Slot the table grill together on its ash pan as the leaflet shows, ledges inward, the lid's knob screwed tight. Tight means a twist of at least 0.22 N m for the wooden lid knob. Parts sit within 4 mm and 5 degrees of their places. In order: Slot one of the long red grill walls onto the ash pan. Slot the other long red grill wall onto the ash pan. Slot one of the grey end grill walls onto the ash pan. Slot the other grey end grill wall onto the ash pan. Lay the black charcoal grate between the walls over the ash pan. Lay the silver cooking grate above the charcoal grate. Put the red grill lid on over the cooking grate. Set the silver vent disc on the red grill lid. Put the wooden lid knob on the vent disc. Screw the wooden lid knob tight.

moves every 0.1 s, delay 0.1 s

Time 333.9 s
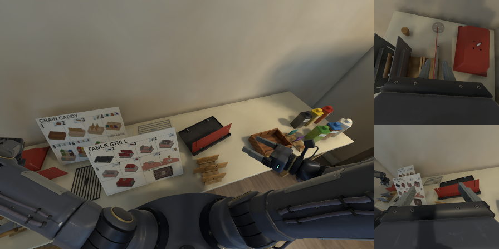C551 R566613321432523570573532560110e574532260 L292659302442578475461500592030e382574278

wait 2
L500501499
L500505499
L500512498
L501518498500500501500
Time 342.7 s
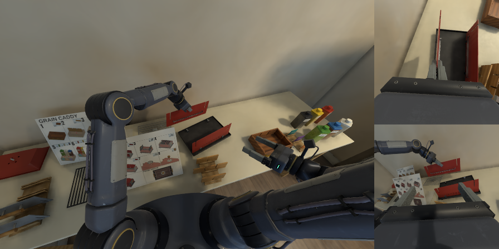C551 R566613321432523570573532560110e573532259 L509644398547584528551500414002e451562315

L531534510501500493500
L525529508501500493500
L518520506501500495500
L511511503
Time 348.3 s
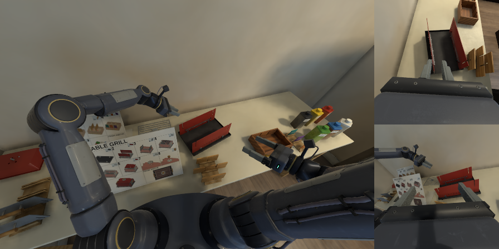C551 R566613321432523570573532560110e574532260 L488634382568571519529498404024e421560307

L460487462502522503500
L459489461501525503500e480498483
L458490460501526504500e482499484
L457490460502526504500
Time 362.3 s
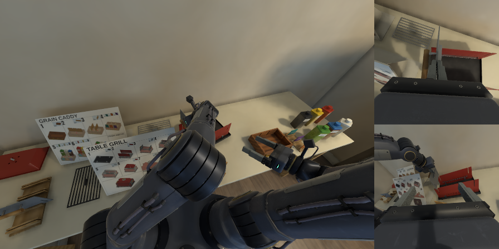C551 R566613321432523570573532560110e573532260 L504638370471582549586500552002e504554274

L499510499
L499513498
L499516498
L499518498
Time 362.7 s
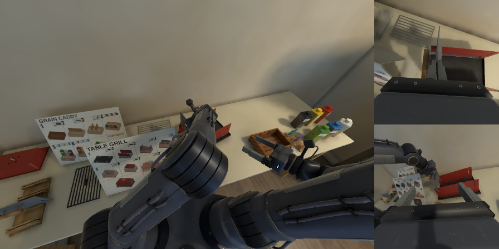C551 R566613321432523570573532560110e573532260 L504644370471582549586500551002e506556275

L499519499
L499519498
L500519498
L500519498
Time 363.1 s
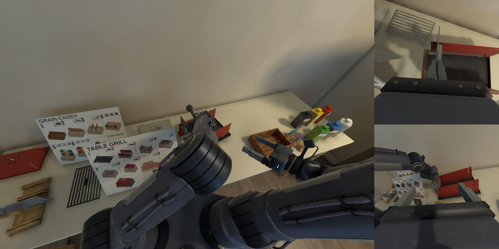C551 R566613321432523570573532560110e573532259 L504653370471582549586500551002e509561277

L500518498
L500516497
L499515497
L499512498
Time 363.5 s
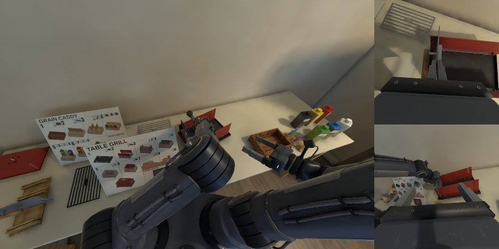C551 R566613321432523570573532560110e573532259 L505661369470582549586500552002e512565279

L499508499
L499504499
L499502499
L499500498
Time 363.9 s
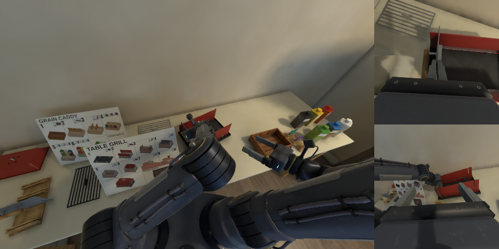C551 R566613321432523570573532560110e573532259 L505666369471582549586500551002e514568280

hold
hold
L499500499500500501515
hold
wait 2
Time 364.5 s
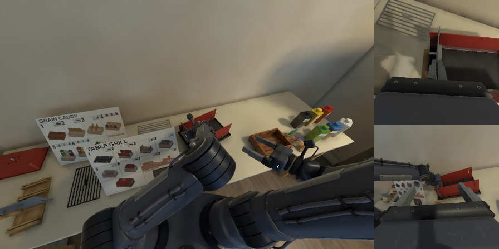C551 R566614321432523570573532560110e573532260 L505666369470582549586500551002e514569281

L499499499
hold
hold
hold
R495500500499498498470 L499494499
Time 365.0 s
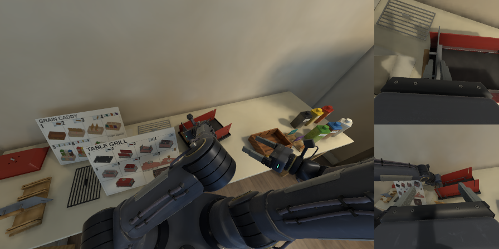C551 R566613321432523570573532560110e573532260 L505666369470582549586501551017e514569280

R489501501497496495460 L498486498
R480503502495492490460 L495474497500498499500
R471505503493489486460 L491464496500496499500
R464506505491486482460 L487455493501494500500
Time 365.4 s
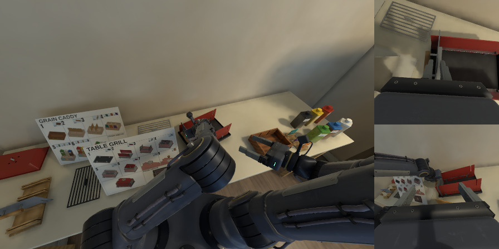C551 R561614322430531564571529564106e569531257 L504661369470582549585500552017e512565279

R462506506490484481460 L483450491501493501500
R465506505490485482460 L481448490500492501500
R471505505492488485461 L480450491500491500500
R479502503495492490500 L478451490500490500500
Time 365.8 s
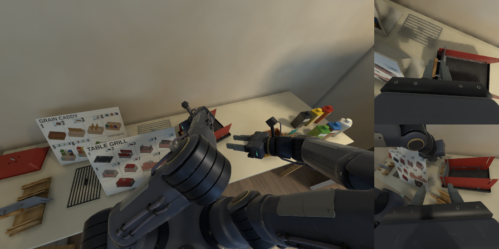C551 R546618325430558542562521575049e561530250 L498640366465581546580500560017e506554272

R486501502497496494500 L475455488500490501500
R493500500 L469464485501491501500
L462474482501491501500
L455483479500491501500
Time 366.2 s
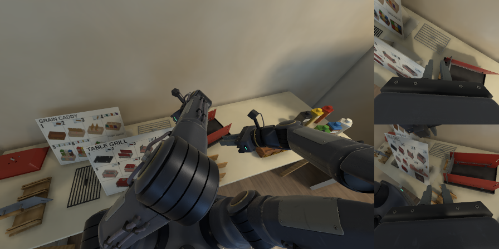C551 R540619326434567533558519579024e562530248 L487621361459581541570500571017e498546265

L450490477500491501500
L450494477500491501500
L449495477500491501500
L448494476500491500500
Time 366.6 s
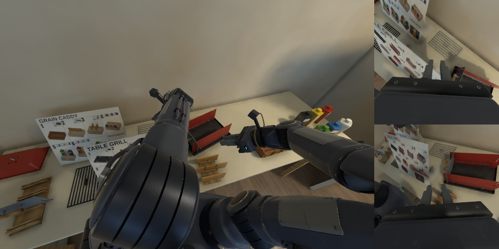C551 R540618326433567533558519579024e562530248 L467616352453581536560500580017e491540258

L448494475500491500500
L449494475500491501500
L449494476500490501500
L450494476500490501500
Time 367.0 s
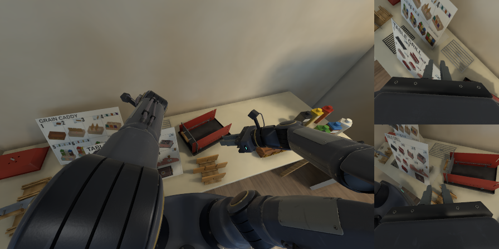C551 R540618326433567533558519579024e562530248 L444614342448581529549500587017e483535253

L449494476500491501500
L449494476500491501500e488495495
L449494476500491501500e490496497
L450494476500491501500
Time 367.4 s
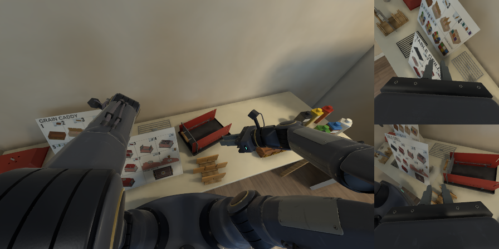C551 R540618326433567533558519579024e562530248 L422611331444580522536500593017e476532250

L449494476500491501500
L450494476500491501500
L450494476500491501500e488498504
L450493476501491501500e488498507
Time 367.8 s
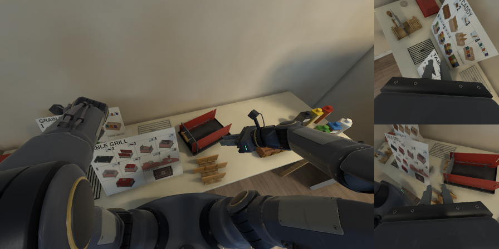C551 R540619326433567533559519579024e562530249 L401609321442580514524501597017e468530250

L450493476501491502500e484497507
L450494476500491502500e480497508
R499500499 L450494476500491501500e478498509
L451493476500491501500e475498507
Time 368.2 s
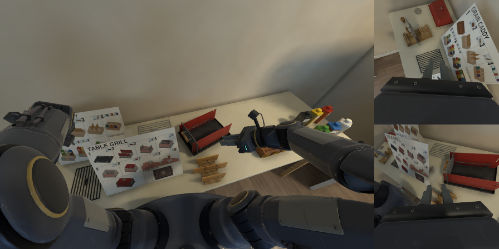C551 R540619326433567533559519579024e562530249 L379607311439579506510500599017e461529253

L451493477500492501500e473499505
L455495478500494501500e473500503
L462495482500496501500e476500499
L474496488e483500498
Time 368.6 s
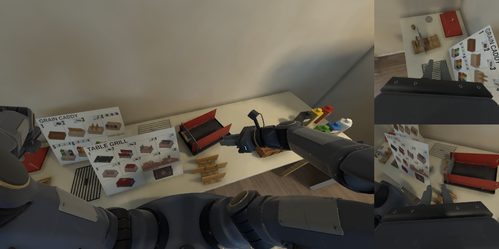C551 R540619326433567533559519579024e562530248 L358605301439579499499500600017e449529255

L485498492
L494498496
hold
hold
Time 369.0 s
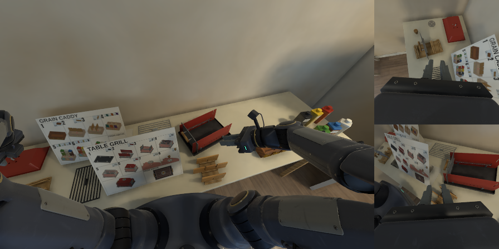C551 R540619326434567533559519579024e562530249 L350604297438579498497500600017e444529254

hold
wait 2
R501499499500499500500 L501500499
hold
R501500499 L501500500
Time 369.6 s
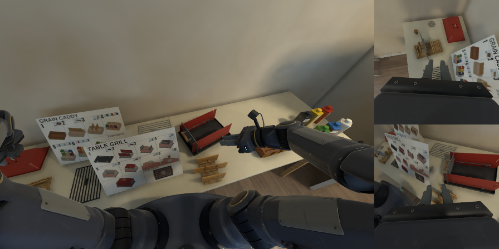C551 R540618326433567533558519579024e562530249 L350604297438579498497500600017e444529254

hold
hold
hold
B500501503
B500505511
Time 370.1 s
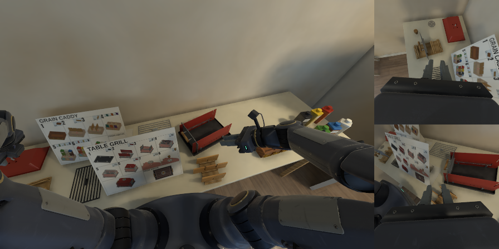C551 R540619326433567533558519579024e563530249 L350604298438579498497500600017e444529254

B499512523
B499518536
B498523546
B498528556
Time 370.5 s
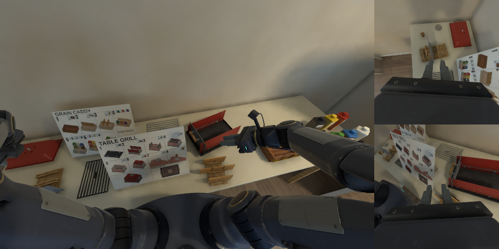C551 R540619326433567533558519579024e564530248 L350604298438578498497500600017e445529255

B497531563
B497534569
B497536573
B496537576
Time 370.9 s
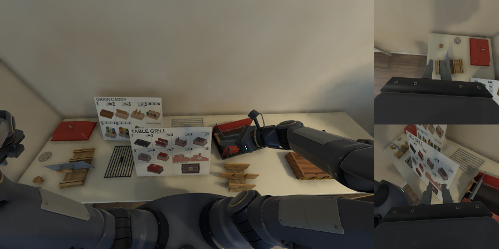C551 R540619326433567533558519579024e565530247 L350604298438579498497500600017e446529255

B496538578
B496536573
B497535572
B497532565
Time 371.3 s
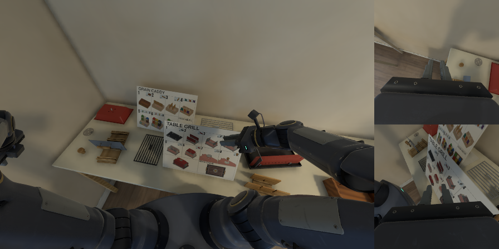C551 R540619326433567532558519579024e565530247 L350604298438579498497500600017e446529255

B498528556
B498523546
B499517536
B499512525
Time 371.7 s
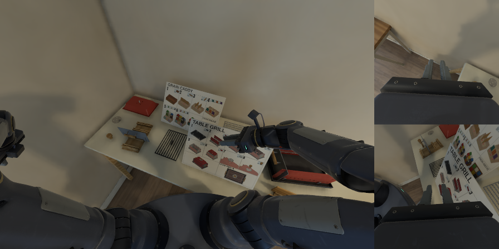C551 R540619326433567533558519579024e564530248 L350604298438579498497500600017e445529255

B500506512
B505499503
B517490500
B530482499
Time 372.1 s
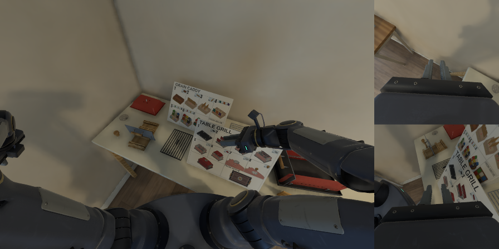C551 R540618327433567533558519579024e563530249 L351604298438579498497500600017e444529254

B538478499
B539478500
B531483500
L499500496 B517490500
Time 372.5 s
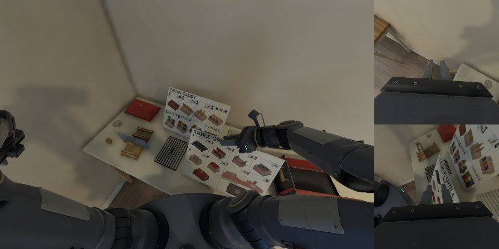C551 R540619326433567532558519579024e561530246 L350604297438578498497501600017e443529251

hold
hold
hold
hold
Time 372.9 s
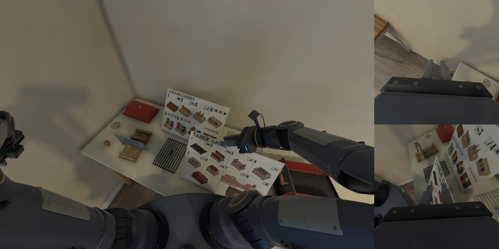C551 R540618326433567533558519579024e562530249 L350604297438579498497500600017e444529254

hold
hold
hold
R495501500500499499500
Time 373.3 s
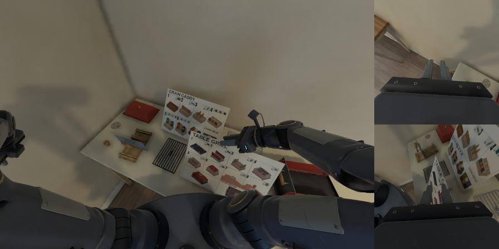C551 R540619326433567533558519579024e563530249 L350604298438579498497500600017e444529254

R488504502500499498500
R478507505500497496500
R468510508499496494500
R461514510499495493500
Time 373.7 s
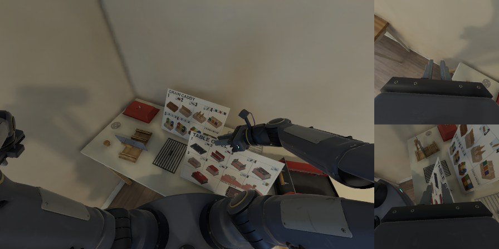C551 R533621328435570530556517581024e565530250 L350604298438579498497500600017e444529254

R456516511499494492500
R458513511500494492500
R460510511500495493500
R461510511500496494500e520516554
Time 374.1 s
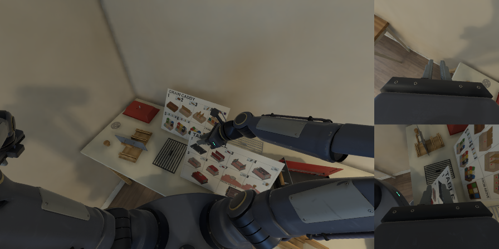C551 R515627333442578523550512586024e580534263 L350604298438579498497500600017e444529254

R461511511501496494500
R460512510500495493500
R458513510500495492500
R455515511500494492500
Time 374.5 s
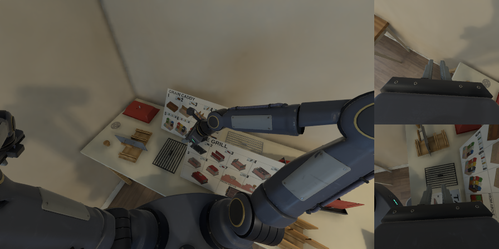C551 R497633338448583519545508589024e582539286 L350604298438578498497500600017e444529254

R454515512499494492500e449504537
R453515512499494491500e440503528
R452514512500494491500e436504521
R454514512500495492500e437507515
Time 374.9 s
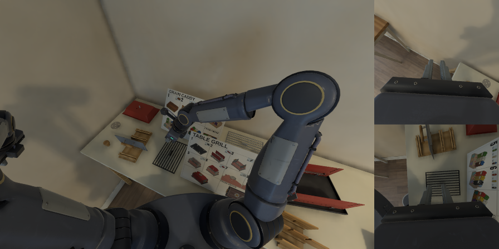C551 R477639343458590513537503593024e561541302 L350604297438578498497500600017e444529254

R454514512500495493500e437511510
R453514512500496494500e438515506
R453513513500497497500e445518505
R452514513501498499500e452523508
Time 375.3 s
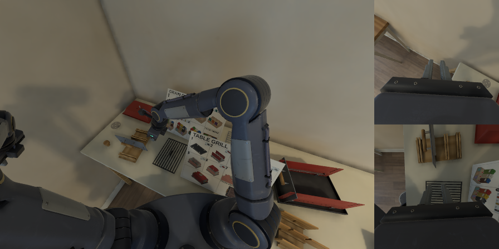C551 R456646349467594510530501595024e534546308 L350604297438579498497500600017e444529254

R452514513e458528511
R453513513e462531511
R453513513
R454513513
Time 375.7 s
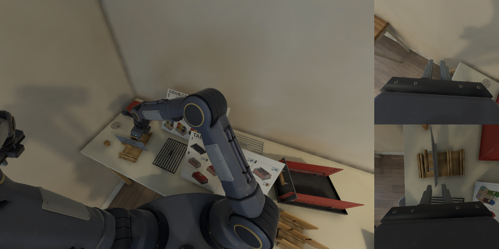C551 R435653355467594510529500596024e514558311 L350604297438579498497500600017e445529254

R457512512
R465509510
R475506507
R485503504
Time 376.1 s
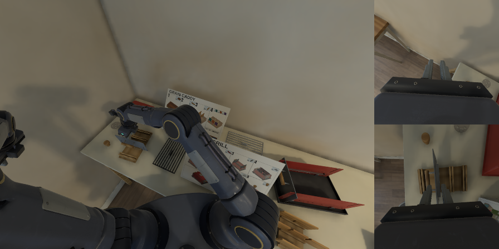C551 R417658360467594510529500596024e499574313 L351604297438579498497500600017e445529253

R493501502
R499500500500500500500
hold
hold
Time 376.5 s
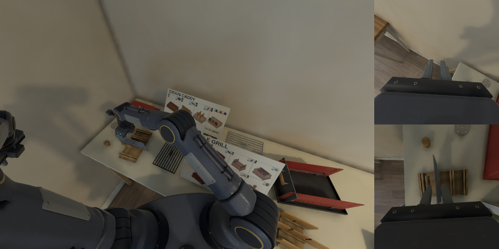C551 R414659360467594510529500596024e496579313 L351604297438579498497500600017e445529254

hold
hold
R502498500
hold
hold
R502499499
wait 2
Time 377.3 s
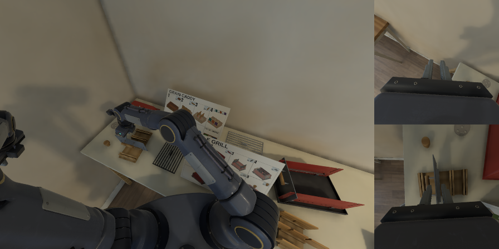C551 R414658361467594510529500596024e496579313 L351604297438579498497500600017e445529254

R501501499
R501505499
R502511499
R502515500
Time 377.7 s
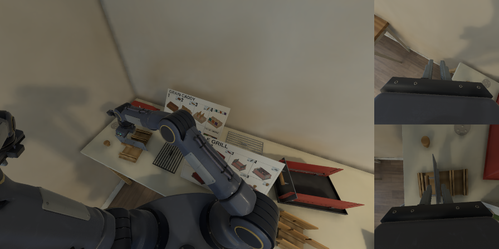C551 R414660361467594510529500596024e496579314 L351604297438579498497500600017e445529254

R502518500
R501517499
R501515498
R501511499
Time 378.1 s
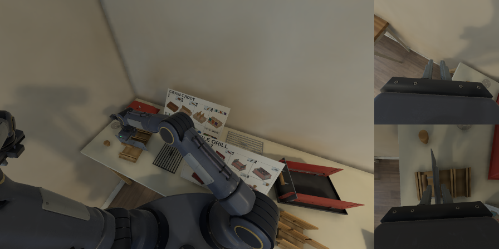C551 R415668361467594510529500596024e495583314 L351604297438579498497500600017e445529253

R501506500
R502503499
R502501499
hold
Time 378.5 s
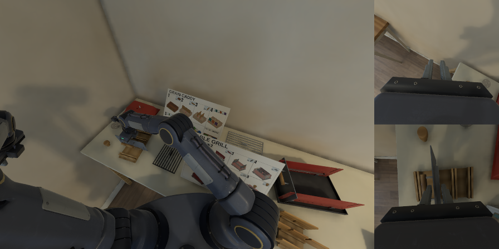C551 R415671361467594510529500596024e494585315 L351604297438579498497500600017e445529254

R501499499500501500476
R501499499
hold
hold
hold
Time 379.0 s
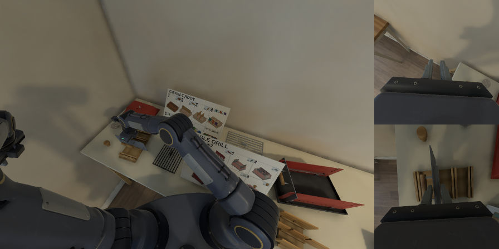C551 R415671361468594510530500595013e494585315 L351604297438579498497500600017e445529254

hold
hold
R501496499
R501493499
R501485499
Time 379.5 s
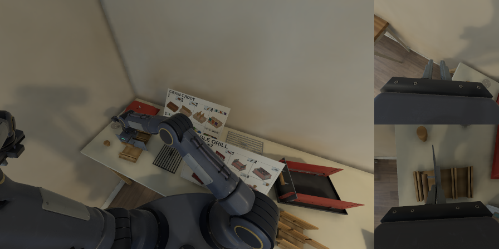C551 R415671361468594510530500595002e494585315 L351604297438579498497500600017e445529253

R500479499
R501476499
R501477499
R501483499
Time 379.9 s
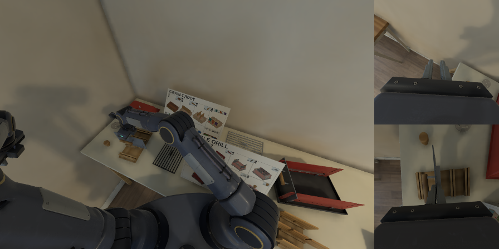C551 R415663361468594510530500595002e495581314 L351604297438579498497500600017e445529253

R501488499
hold
hold
hold
